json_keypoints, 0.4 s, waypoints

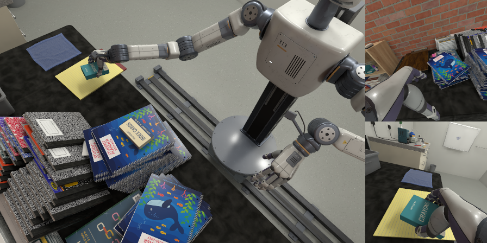R 611 -671 93, 42 -18 -89, -18 -98 11, 69, tips 15 5 124, 20 89 125, 4 89 125, -13 88 122, -27 92 108. L 494 198 262, 21 -34 -92, -96 -27 -12, 93, tips 15 8 124, 21 -98 127, 4 -102 125, -12 -103 122, -28 -101 104. Base. Camera 936 204 1030, -41 -34 -85, -73 68 8
{"right": {"points": [560.6, -650.0, 200.1, 619.0, -627.4, 88.4, 602.6, -714.7, 97.9], "thumb": [14.8, 4.9, 124.4], "index": [20.4, 89.5, 125.5], "middle": [3.9, 89.2, 125.2], "ring": [-12.8, 88.2, 122.0], "little": [-26.9, 92.3, 108.1]}, "left": {"points": [468.5, 239.3, 371.6, 439.4, 182.7, 255.1, 547.8, 213.3, 268.4], "thumb": [14.8, 8.5, 124.2], "index": [20.5, -97.7, 126.6], "middle": [3.9, -102.3, 125.2], "ring": [-12.3, -103.0, 121.7], "little": [-27.8, -101.0, 104.1]}, "base": [0.0, 0.0, 0.000]}

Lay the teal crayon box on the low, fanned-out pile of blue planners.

{"right": {"points": [578.5, -563.6, 237.6, 632.9, -541.0, 126.7, 631.5, -614.7, 135.9], "thumb": [15.1, 25.6, 123.5], "index": [21.4, 81.1, 126.5], "middle": [3.9, 85.8, 125.2], "ring": [-12.6, 86.0, 122.0], "little": [-26.9, 90.9, 108.6]}, "left": {"points": [468.1, 239.6, 371.7, 439.1, 183.0, 255.2, 547.4, 213.5, 268.5], "thumb": [15.0, 8.3, 124.1], "index": [20.7, -101.3, 125.5], "middle": [3.9, -102.4, 125.2], "ring": [-12.3, -103.2, 121.7], "little": [-27.4, -101.7, 103.9]}}
